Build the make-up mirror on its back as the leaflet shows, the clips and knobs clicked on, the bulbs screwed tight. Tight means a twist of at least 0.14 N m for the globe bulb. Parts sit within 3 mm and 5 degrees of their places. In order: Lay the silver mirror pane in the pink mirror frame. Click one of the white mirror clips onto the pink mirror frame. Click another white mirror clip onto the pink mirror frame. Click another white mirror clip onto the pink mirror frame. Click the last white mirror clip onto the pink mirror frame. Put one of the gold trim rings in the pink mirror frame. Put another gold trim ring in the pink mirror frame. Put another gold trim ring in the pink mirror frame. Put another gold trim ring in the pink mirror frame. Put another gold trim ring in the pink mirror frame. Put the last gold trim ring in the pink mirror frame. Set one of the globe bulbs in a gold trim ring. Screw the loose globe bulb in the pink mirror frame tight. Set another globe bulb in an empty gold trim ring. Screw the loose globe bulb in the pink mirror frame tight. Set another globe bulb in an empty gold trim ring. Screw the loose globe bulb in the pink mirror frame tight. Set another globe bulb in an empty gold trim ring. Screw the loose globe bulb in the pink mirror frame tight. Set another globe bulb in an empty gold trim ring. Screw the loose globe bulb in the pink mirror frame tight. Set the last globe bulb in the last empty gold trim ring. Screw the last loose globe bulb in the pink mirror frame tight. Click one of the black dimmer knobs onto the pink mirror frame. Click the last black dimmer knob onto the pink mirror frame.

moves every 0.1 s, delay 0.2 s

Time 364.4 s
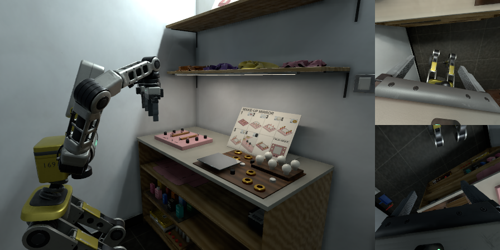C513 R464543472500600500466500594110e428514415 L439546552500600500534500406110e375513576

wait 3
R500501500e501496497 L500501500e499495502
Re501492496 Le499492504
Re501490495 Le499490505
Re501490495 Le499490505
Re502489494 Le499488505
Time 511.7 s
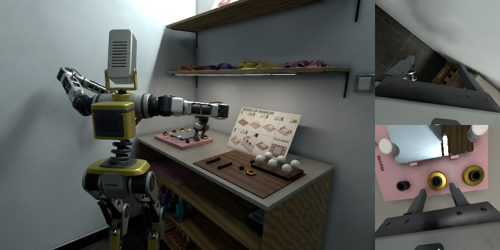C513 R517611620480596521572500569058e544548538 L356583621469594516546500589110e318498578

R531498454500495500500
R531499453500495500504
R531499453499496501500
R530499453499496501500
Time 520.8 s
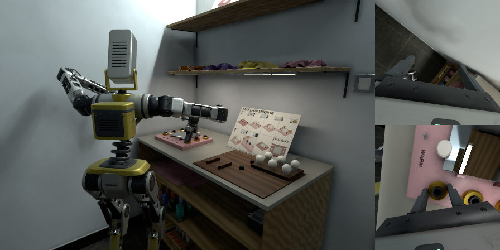C513 R497613611473596512542500591058e543552539 L356583620469594516546500589110e318498578

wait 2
R503496498500501499500
R507493494500502499500
R517491486500504499500
R528491477499506498500
R536492471498508498500
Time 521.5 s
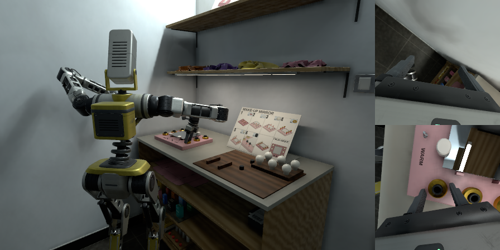C513 R498612609474596512543500590058e543551538 L356583621469594516546500589110e318498578

R539493467498508497500
R540493466498509497500
R541494466498509497500
R541494465498509497500
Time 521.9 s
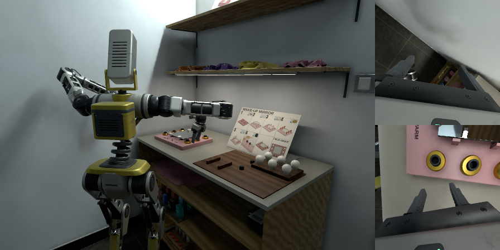C513 R513608598479597513552500585058e547543523 L356583621469594516546500589110e318498578

R540494464497509498500
R540495464497508498500e493484467
R540496464497508497500e491485468
R540495464498509497500
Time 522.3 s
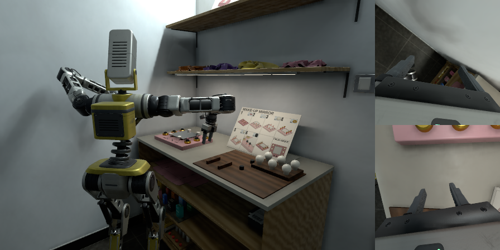C513 R531605583484598513564500577058e546533506 L356583620469594516546500589110e318498578

R539495463497509497500
R539495462497509498500
R538495462497509498500
R538495462497509498500
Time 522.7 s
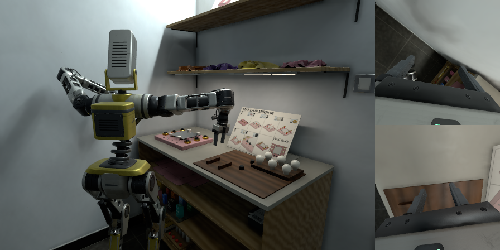C513 R548603567490599511573500568058e541526494 L356583620469594516546500589110e318498578

R538495462497509498500e491494485
R537496461497509498500e492497486
R537496461497509498500
R537495460497509497500
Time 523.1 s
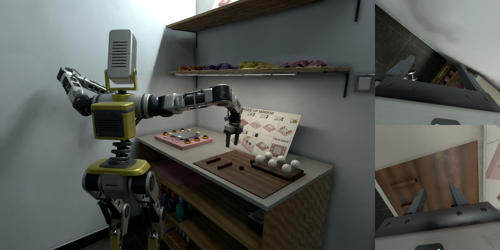C513 R565601550494599508582500557058e537521486 L356583620469594516546500589110e318498578

R537496461496509498500
R536496461496509498500
R534498463496509498500
R527499470497508498500
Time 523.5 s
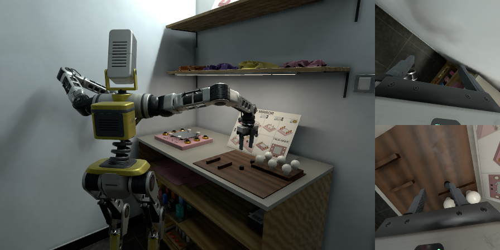C513 R582599533498600504589500546058e535520483 L356583620470594516546500589110e318498578

R520501479498505499500
R511503488
R504505496500501500500
hold
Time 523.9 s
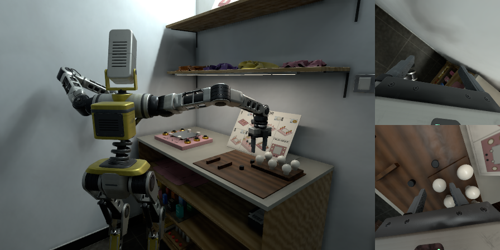C513 R594599520500600500593500535058e536521484 L356583620469594516546500589110e318498578

hold
hold
R499506501500500500496
R499512501e502506501
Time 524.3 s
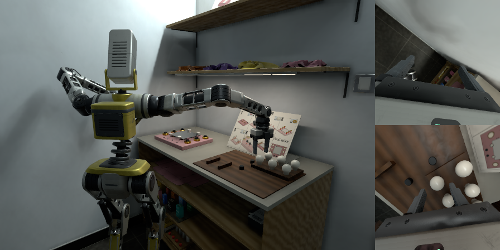C513 R595600519500600500594500535058e536521484 L356583620469594516546500589110e318498578

R500519501500500500497e503509502
R500522500
R500520500
R500515501
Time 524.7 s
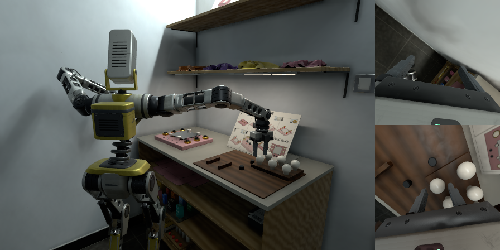C513 R595605519500600500594500535051e537524485 L356583620469594516546500589110e318498578

R500508500
hold
hold
R500499500500500499496
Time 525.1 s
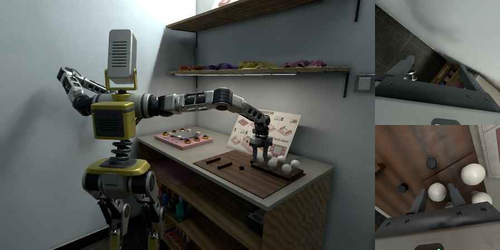C513 R595611520500600500594500535051e538526487 L356583621469594516546500589110e318498578

hold
R500500500499500500496
R500500500500500501496
R500500500500500500496
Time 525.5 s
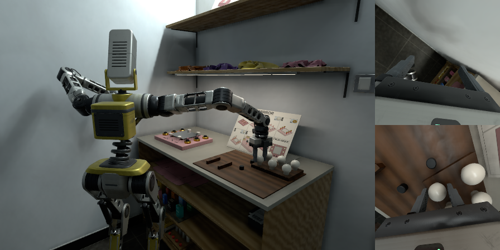C513 R595611520501600500594499535047e538525486 L356583620469594516546500589110e318498578

R500500500500500500496
R500500500500500500496
hold
R500500500500500500496
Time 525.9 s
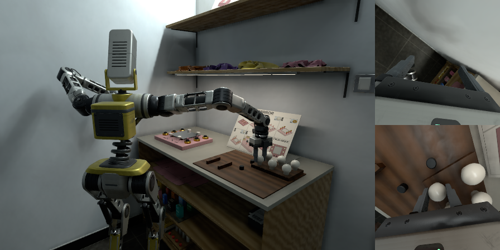C513 R595611520500600500594500535040e538525487 L356583620469594516546500589110e318498578

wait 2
R500494500
R499488501500499500500
R497483504500497500500
R494481510500494500500
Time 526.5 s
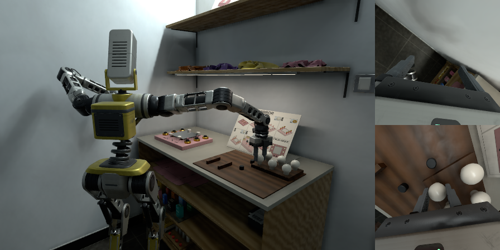C513 R595610520500600500594500535039e538525486 L356583620469594516546500589110e318498578

R488483523500486500500
R482487535500478500500
R478490543500474500500
R475492546500472501500e506506509
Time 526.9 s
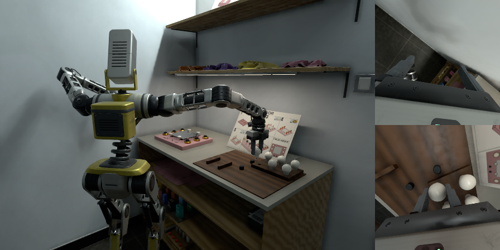C513 R591602527501600500587500549039e537522485 L356583620469594516546500589110e318498578

R475494547500471501500
R475495547500471500500
R475496547500471500500
R475497547500471500500
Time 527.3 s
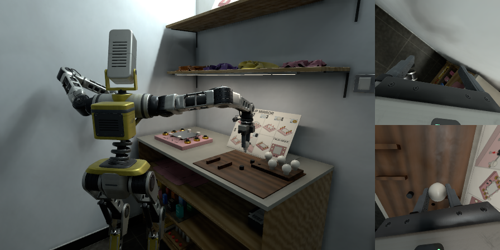C513 R580599547500600500559500581039e539524489 L356583620469594516546500589110e318498578

R475497547500471500500
R475498548500471500500
R475498548500471501500
R475498547500471501500
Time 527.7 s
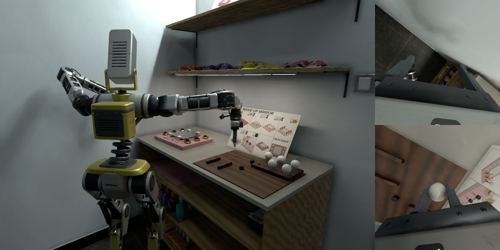C513 R569597567501600500519500598039e544528499 L356583620469594516546500589110e318498578

R475498547501471500500
R476499547501471500500
R476499547500471500500
R475499547500471500500
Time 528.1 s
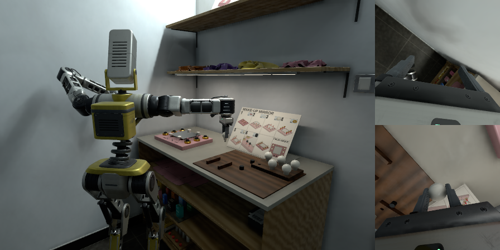C513 R557597588500600500474500597039e547537514 L356583620469594516546500589110e318498578

R475499548500471500500e493513546
R475499548501471500500
R475499547501471500500
R475500546500471500500
